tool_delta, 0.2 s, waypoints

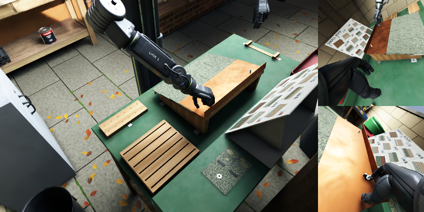R 133 662 557, 13 98 -13, 99 -13 3, 28, tips 12 13 104, 12 71 105, 5 36 62, -8 34 56, -18 33 50. L 447 589 1020, 0 100 0, 8 0 100, 45, tips 12 -10 105, 20 -68 105, 5 -68 105, -8 -34 55, -17 -33 50. Base. Camera 1625, -6 76 65, 100 8 0

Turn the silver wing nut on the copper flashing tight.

R493494500501499502485t500500500i502468493m500500499r500500499l500500500 L502499499500500500499t500499500i500501500m500500500r500500500l500500500 B500500500
